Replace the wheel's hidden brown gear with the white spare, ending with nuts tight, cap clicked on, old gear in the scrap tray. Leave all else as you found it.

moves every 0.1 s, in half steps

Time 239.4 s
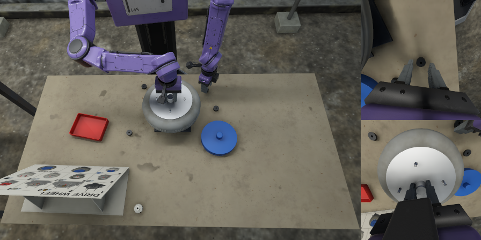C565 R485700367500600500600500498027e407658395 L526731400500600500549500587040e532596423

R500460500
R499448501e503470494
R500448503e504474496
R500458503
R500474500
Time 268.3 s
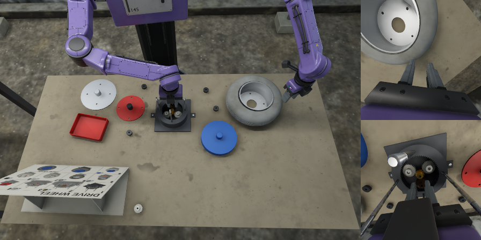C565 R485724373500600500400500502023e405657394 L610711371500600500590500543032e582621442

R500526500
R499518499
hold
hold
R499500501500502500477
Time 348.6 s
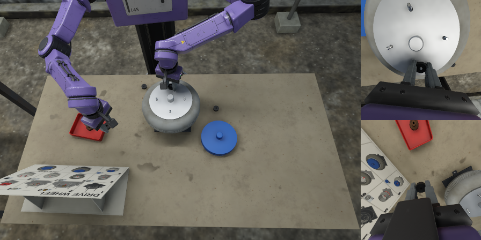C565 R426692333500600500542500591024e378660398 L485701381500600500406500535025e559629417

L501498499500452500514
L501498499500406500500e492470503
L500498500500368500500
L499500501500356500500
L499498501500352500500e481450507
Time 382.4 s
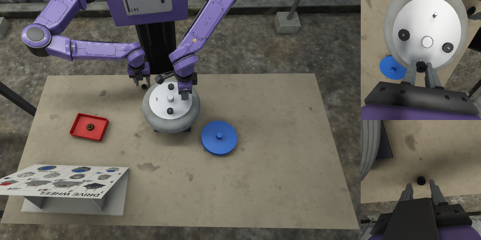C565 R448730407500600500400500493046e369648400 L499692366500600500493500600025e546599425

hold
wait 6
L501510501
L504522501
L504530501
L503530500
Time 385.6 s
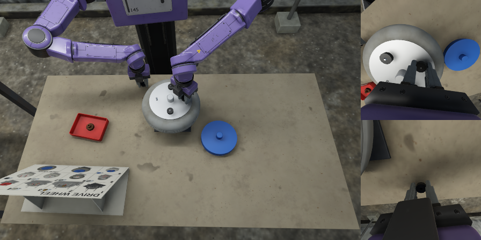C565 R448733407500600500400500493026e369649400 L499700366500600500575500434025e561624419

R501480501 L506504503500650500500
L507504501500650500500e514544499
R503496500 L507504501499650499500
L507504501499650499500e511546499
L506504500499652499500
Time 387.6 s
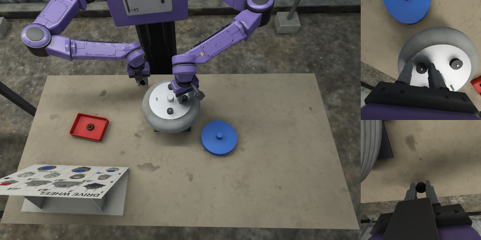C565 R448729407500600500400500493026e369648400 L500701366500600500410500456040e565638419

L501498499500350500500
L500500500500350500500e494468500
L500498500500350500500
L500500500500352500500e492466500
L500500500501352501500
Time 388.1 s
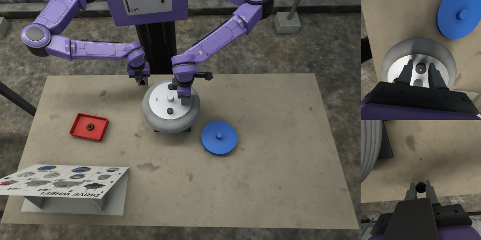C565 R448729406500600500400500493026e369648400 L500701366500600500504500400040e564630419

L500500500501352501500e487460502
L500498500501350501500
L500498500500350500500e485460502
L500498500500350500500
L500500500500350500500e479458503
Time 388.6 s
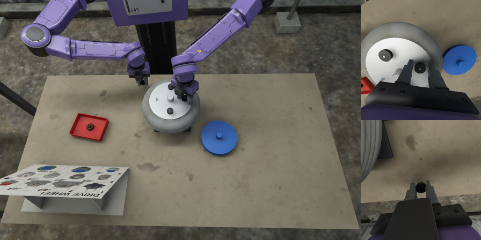C565 R448729407500600500400500493026e369648400 L500701366500600500583500444040e561622419

L500500500500350500500
L500500500500350500500e475456504
L500498500500352500500
L500498500501352501500e471458506
L500498500500352500500
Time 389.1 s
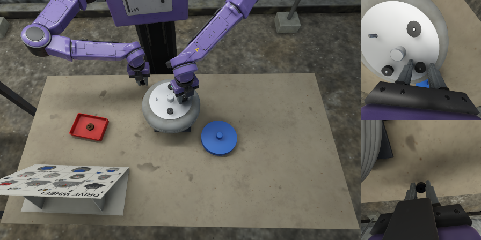C565 R448729406500600500400500493026e369648400 L500701366500600500590500543040e555612420

L500498500500350500500e464454508
L500498500500350500500
L500500500500366500460e462462506
L500500500500444500500
L500500500500534500500
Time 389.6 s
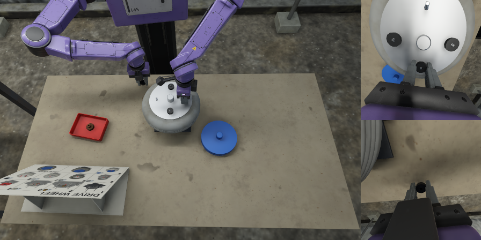C565 R448729407500600500400500493026e369648400 L500701366500600500512500599026e547604421

L501500501500606500500e537534495
L501500501500638500500
L501500501500646500500e546552493
L501500501500648500500
L501500501500650500500e538552494
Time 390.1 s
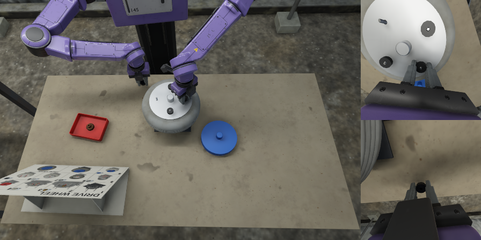C565 R448730406500600500400500493026e369648400 L500701366500600500580500559025e554612420

L503500503500650500500
L503500503500650500500e532550497
L503500503500650500500
L504500504500650500500e524548497
L504500504500650500500
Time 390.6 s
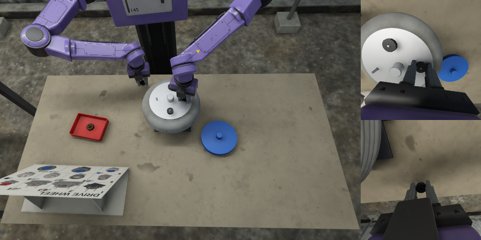C565 R448730406500600500400500493026e369648400 L499701366500600500592500460025e560621419

L506500503500650500500e523550499
L506500503500650500500
L506500503500650500500e517546499
L507500501500650500500
L507500501500650500500e511542499
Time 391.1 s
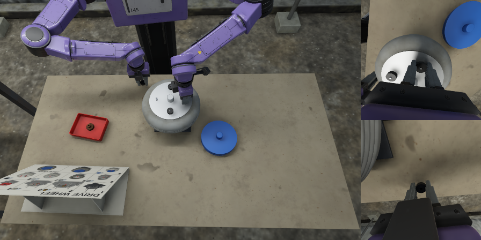C565 R448729406500600500400500493026e369648400 L499701366499600500511500401025e563630419

L507498501500650500500
L507498501499650499500e508542500
L508498500499650499500
L507498498499648499500e506540500
L507498498499648499500
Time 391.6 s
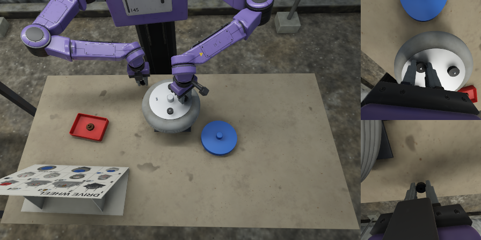C565 R448729406500600500400500493026e369648400 L499701367499600501426500432025e565638419

L507498498497648500500e507540501
L506498497497650500500
L506498497499650501500e501542501
L506498497499642501500
L504498498499604501500
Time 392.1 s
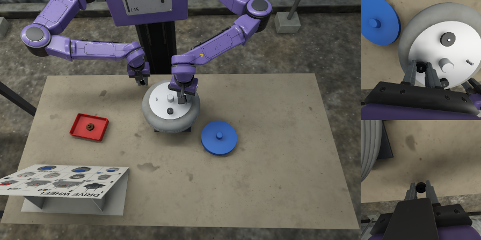C565 R448729407500600500400500493026e369648400 L499701367500600501404500529025e565645419

hold
hold
L503498497500506500500
hold
hold
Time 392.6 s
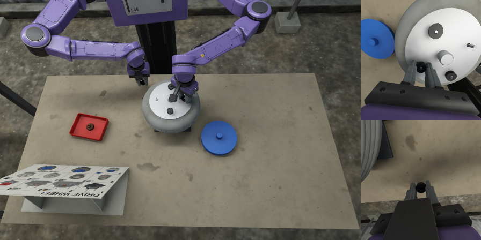C565 R448729407500600500400500493026e369648400 L500701367500600500420500561025e565647419

hold
R493488493500496500500 L503498497500454500515
R481474485500490500500 L503498497500406500500e503478500
R462448474500480500500 L500500500500368500500
R446430465500470500500 L499500501500354500500e501468501
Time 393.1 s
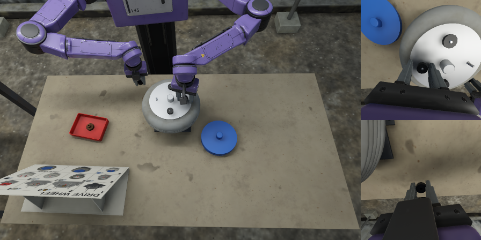C565 R446726405500600500401500488026e365646401 L500701366500600500404500526040e565644419

R434410457500464500500 L499498501500352500500
R427402450500460500500e426456555 L499498501500350500500e499468501
R424398447499458501500e425462562 L501500501500350500500
R424396447499458501500e432468563 L500500500500350500500
R427400450500458503500e443472557 L500500500501352499500
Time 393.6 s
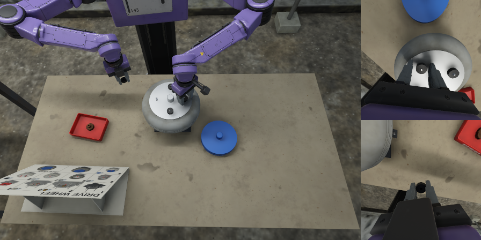C565 R431707395501600499407500462026e350638413 L500701366500600500429500430040e565637419

R431408454501462501500 L500498500501352499500
R444428463501470501500 L500500500500350500500e492458500
R459448474501472501500 L500500500500350500500
R478470486499442501500 L500500500500350500500e490462502
R491486492499406501500 L500498500501350501500
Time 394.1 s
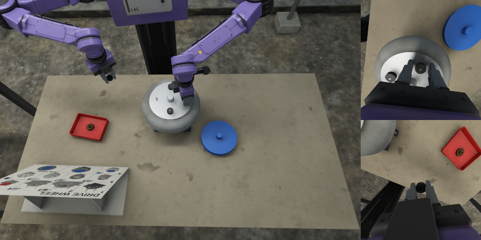C565 R421693388500600500420500440026e343635421 L500701366500600500524500403040e563629419

R497496497500374500500 L501498501500350500500e487462502
R499498499500362500500e503520497 L500498500500352500500
R500500500500358500500 L500500500500352500500
R500500500499356501500 L500500500500352500500e480456504
R500500500499356501500 L500500500500350500500
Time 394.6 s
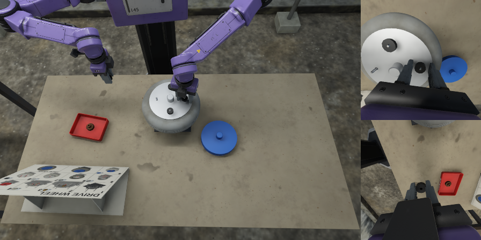C565 R420692388500600500510500400026e343638420 L500701366500600500598500482040e560620419

R500500500500356500500e500522497 L501498501500350500500e476456505
R500500500500356500500 L501498501500350500500
R500500500500356500500 L501498499500350500500e471456506
R500500500500356500500 L500500500500350500500
R500500500500356500500e501524499 L500500500500350500500e462454506
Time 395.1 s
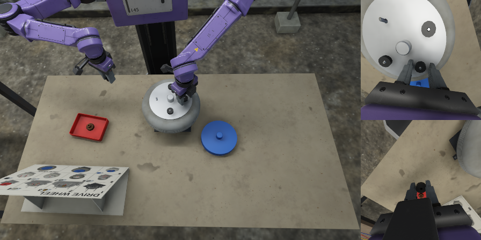C565 R420692388500600500589500455026e343642420 L500701366500600500564500577040e554611420

R500500500500356500500 L500500500500352500500
R500500500500356500500 L500498500500366500460e461460508
R500500500500356500500 L501498499500444500500
R500500500500356500500e501524499 L500498500500534500500e515514498
R501500501500356500500 L501498501500606500500
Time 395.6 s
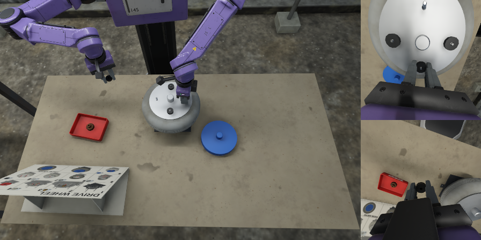C565 R420693388500600500586500551026e344646420 L500701366500600500523500597024e548605421

R501500501500354500500 L501498501500638500500e544546493
R500498503500354500500 L501498501500648500500
R500498503500362500500e503524500 L501498501500650500500e541552494
R500498503500400500500 L501498501500650500500
L503498503500648500500e534550495
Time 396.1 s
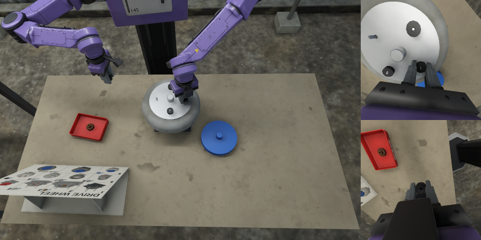C565 R420692388500600500517500599026e344651420 L499701366500600500591500541024e556614420

L503498503500648500500
L503498503500650500500e527548497
R501498501500498500500 L504498504500650500500
L504498504500650500500e523546499
L506498503500650500500
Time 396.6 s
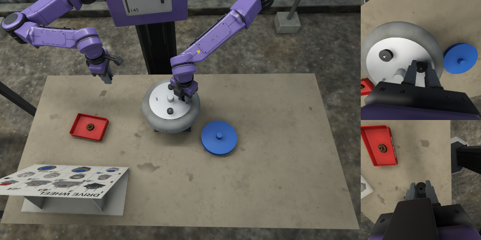C565 R420693387500600500508500600026e344651420 L499701366500600500575500434024e561623419

L506498503500650500500e515544498
L506498503500650500500
L507498501500650500500e514544499
L507498501500648500500
L507498501500648500500e513544501
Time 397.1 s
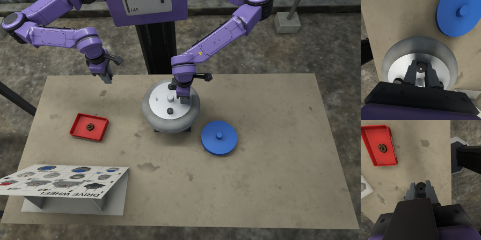C565 R420692388500600500508500600026e344651420 L499701366499600500490500400024e564632419

R503500503 L507498501499648499500
L508498500499650499500e506538500
L507498498499650499500
Re500504500 L507498498499650499500e504540501
L507498498497650500500
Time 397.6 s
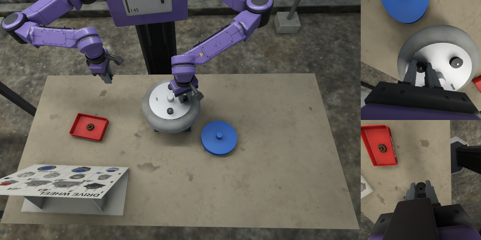C565 R420692388500600500508500600026e344651420 L499701367500600501405500468024e565639419

L506498497497650500500e501540501
L506498497499650501500
L506498497499642501500e503534503
L504498498499602501500
L504498498499558501500
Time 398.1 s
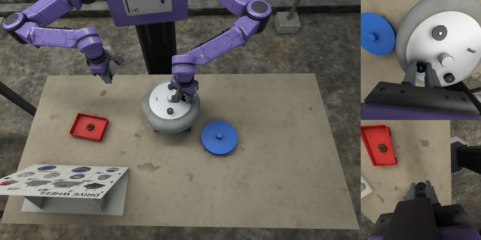C565 R420693388500600500508500600026e344652420 L500701367500600500417500556024e565646419

hold
hold
hold
hold
L503498497500452500516e500492500
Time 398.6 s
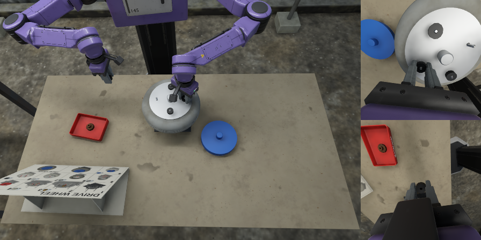C565 R420693388500600500508500600026e344652420 L500701367500600500421499561024e565647419

L503498497500406500500
L501498499500368500500e500468497
L499500501500354500500
L499498501500352500500e500468500
L499498501500350500500
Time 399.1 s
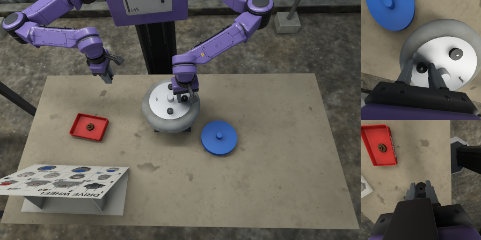C565 R421693388500600500508500600026e344651420 L500701366500600500401500486040e566641419

L500500500501350499500e497468500
L500500500501350499500
L500500500500350500500e493464499
L500498500500350500500
L500498500500350500500e493462502
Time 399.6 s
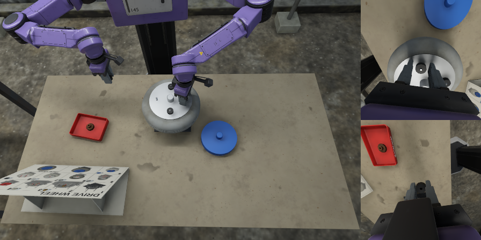C565 R421693388500600500508500600026e344651420 L500701366500600500473500404040e564634419

L500498500501352501500
L500500500500352500500e489464501
L500500500500352500500
L501500501500350500500e487460502
L500498500500350500500
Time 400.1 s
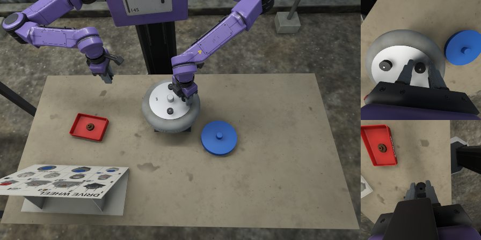C565 R421692388500600500508500600026e344652420 L500701366500600500569500428040e562626419

L500498500501350501500e485460502
L500498500500350500500
L500500500500350500500e480460504
L501500501500352500500
L501500501500352500500e473456506
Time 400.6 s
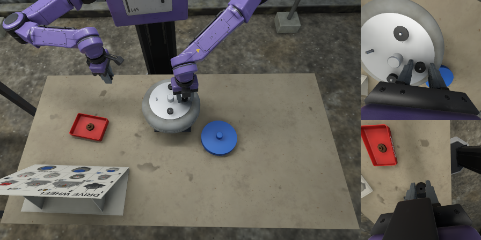C565 R421693388500600500508500600026e344651420 L500701366500600500597500524040e558617420

L500498500500352500500
L500498500500350500500e466454505
L500498500500350500500
L500500500500350500500e461456508
L500500500500366500460
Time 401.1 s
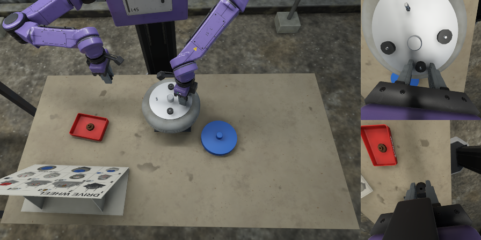C565 R421693388500600500508500600026e344651420 L500701366500600500528500596037e551607421

L500500500500444500500
L501498501500534500500e514512499
L501498501500606500500
L501498501500638500500e546548493
L501498501500648500500
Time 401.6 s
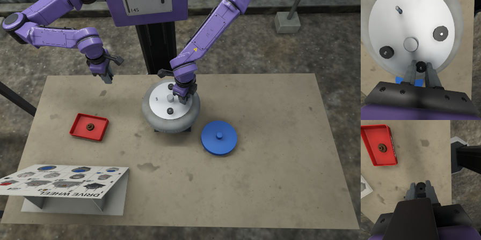C565 R421693388500600500508500600026e344652420 L500701366500600500559500581026e552608421

L501498501500648500500e541552494
L501498501500650500500
L503498503501650501500e534552495
L503498503501650501500
L503498503501650501500e527548497
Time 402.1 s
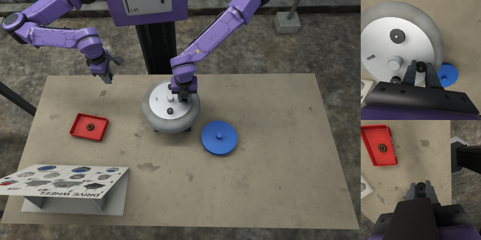C565 R420693388500600500508500600026e344651420 L499701366500600500600500490026e558618419

L503498503500650500500
L504498504500650500500e523546499
L506498503500650500500
L506498503500650500500e517544499
L506498503500650500500
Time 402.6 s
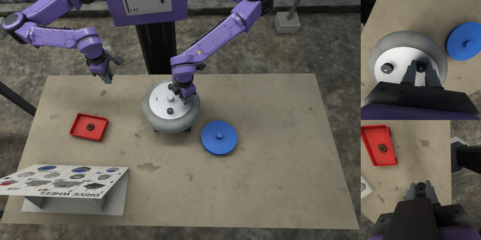C565 R420693388500600500508500600026e344651420 L499701366500600500542500409026e562627419

L507498501500650500500e516546501
L507498501500650500500
L507498501500650500500e510540501
L507498501500650500500
L507498498500650500500e506538500
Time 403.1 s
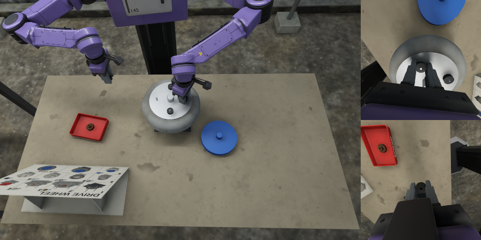C565 R420693388500600500508500600026e344652420 L499701367500600500442500418026e564635419

L507498498500650500500
L507498498500648500500e507542501
L507498498499650499500
L506498497497650500500e506538503
L504498501499652501500e504536504
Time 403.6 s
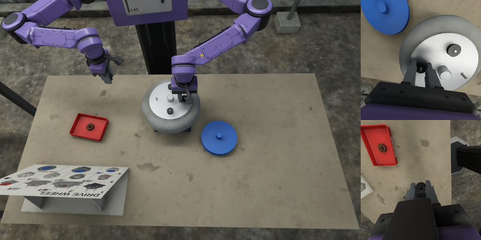C565 R420693388500600500508500600026e344651420 L499701366500600500400500508024e565642419

L504498501500642500500
L506498503500606500500e499530501
hold
hold
hold
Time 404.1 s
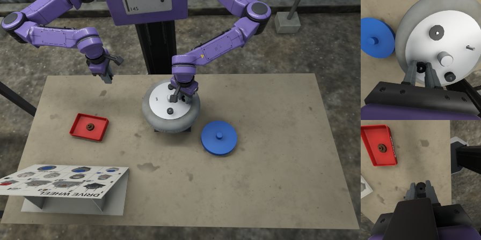C565 R420693388500600500508500600026e344651420 L499701366499600500419499558024e565648419

hold
hold
L504498501499506499516
hold
hold
hold
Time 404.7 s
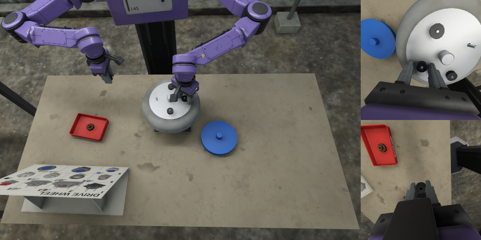C565 R421692388500600500508500600026e344651420 L500701366500600500420500560040e565648419

R507500495 L499492499
R523500489 L500476500
R551500479 L507462495500496500500
R585500466 L516454488500494500500
R610500456e596510417 L534464474501486501510
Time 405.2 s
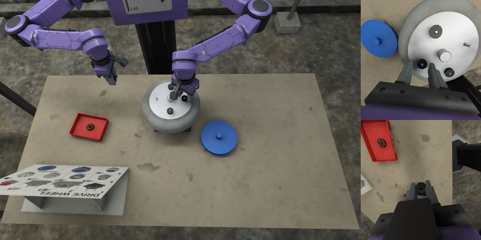C565 R427693385500600500508500600026e350651414 L501696366500600500420500560040e566645419

R628498448e614512415 L554480455501478501500
R636500445 L575502438500468500500
R642498444 L591518426500462500500e506512505
R639500445 L597538423500460500500e499520499
R633500448 L597554423500460500500e494528497
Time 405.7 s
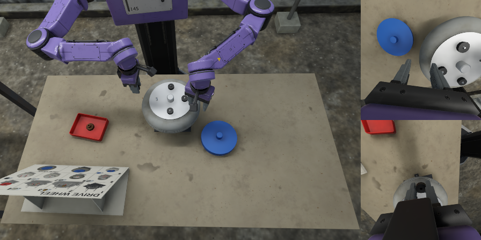C565 R450693375499600501508499600026e375652398 L513695356500600500410500544050e567645420

R614498454 L588574429499462499500e488536495
R587500466 L580588435499466499500
R557500479 L571596442499470499500
L562594449499472499500
L552582458499478499500
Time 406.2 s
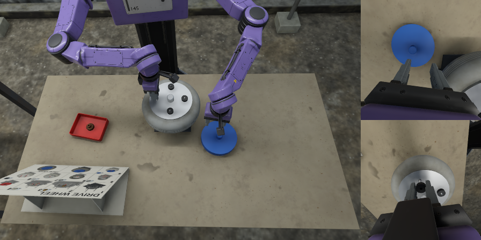C565 R470693367500600500508500600026e392652394 L531712341499600501402499519050e563652418

L539564468499484499500
L524542479499490499500
hold
hold
hold
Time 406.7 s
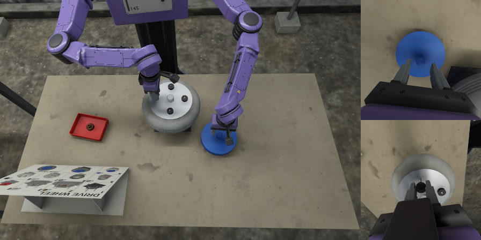C565 R471693367500600500508500600026e392652394 L536721336500600501401500511050e559655416

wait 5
L500500500
hold
hold
hold
R499510499 Le503506500
R497522497
R497530497
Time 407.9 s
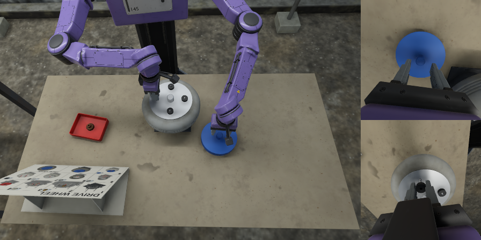C565 R470694367500600500508500600026e392653394 L536721336500600500401500511050e559655416

R497528497
R499520499
hold
hold
hold
